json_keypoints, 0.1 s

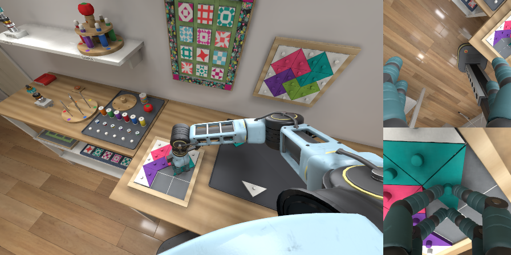R 403 -74 43, -2 11 -99, -99 -14 1, 9, tips 19 -11 130, 19 14 131, -19 6 130, -19 -7 130. L 472 392 552, 0 0 -100, 0 -100 0, 112, tips 19 66 131, 19 -66 131, -19 -66 131, -19 66 131. Base. Head -21 52. Camera 124 -26 686, 57 -22 -79, -36 -93 0
{"right": {"points": [405.5, -87.0, 162.4, 416.9, -72.2, 43.0, 388.7, -76.2, 43.2], "thumb": [18.8, -11.1, 130.5], "index": [18.6, 13.7, 130.8], "middle": [-18.6, 6.0, 130.4], "ring": [-18.6, -6.5, 130.4]}, "left": {"points": [472.3, 391.7, 672.5, 472.0, 325.8, 552.5, 472.0, 457.5, 552.5], "thumb": [18.6, 66.1, 131.0], "index": [18.6, -66.1, 131.0], "middle": [-18.6, -66.1, 131.0], "ring": [-18.6, 66.1, 131.0]}, "base": [0.0, 0.0, 0.000], "head": [-0.368, 0.908]}

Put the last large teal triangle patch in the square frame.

{"right": {"points": [405.5, -87.0, 164.0, 420.1, -71.8, 44.6, 385.8, -76.7, 44.8], "thumb": [18.8, -15.1, 130.5], "index": [18.6, 17.7, 130.8], "middle": [-18.6, 10.1, 130.4], "ring": [-18.6, -10.6, 130.4]}, "left": {"points": [472.1, 391.7, 672.5, 471.9, 325.9, 552.5, 472.0, 457.6, 552.5]}, "base": [-0.2, -0.1, 0.000]}
